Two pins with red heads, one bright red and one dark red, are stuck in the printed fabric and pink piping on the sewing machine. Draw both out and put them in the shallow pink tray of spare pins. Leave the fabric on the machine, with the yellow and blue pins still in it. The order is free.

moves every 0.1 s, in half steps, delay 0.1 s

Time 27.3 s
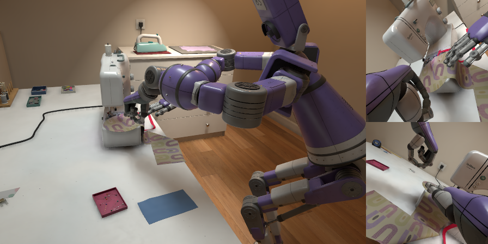C525 R481620495478596480411472464029t556604574i527643596m504653602r482645598e555567575 L461604457489599494578505437000t518461607i519448608m506455563r489457556e538556393

R477522486499498501500 L490520436503464497500
R492526494 L489520434503462497500
R497522500 L487520436503464497500
R501514499 L487520433503464497500
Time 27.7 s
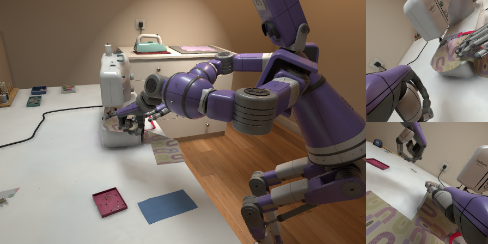C525 R478625493478595480411472464030t556604574i527643596m504653601r482645597e554570572 L458608443493600495592505461000t518461607i519448608m506455563r489457556e543558389

R506506495m500500501 L489520434504464499500
R510504491 L487520436504464499500
R513504485m500499502 L489522434504464496500
R515504484m500498503r500498502 L489522434504462496500
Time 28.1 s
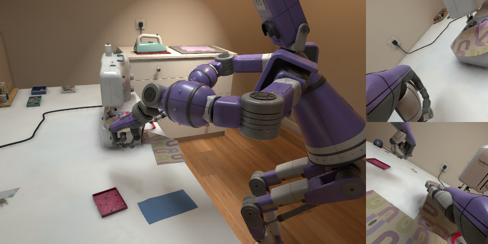C525 R480625491477595479411471464030t556604574i527643596m504655600r482646596e554571572 L456613429496600497599503488000t518461607i519448608m506455563r489457556e546560387

R515502487r500498503 L487522433503462497500
R515502487m501497504 L489524432503464497500
R512502489m501497503r501497503 L488528430503464497500
R508506490m501497503r501497503 L487538433503470497500
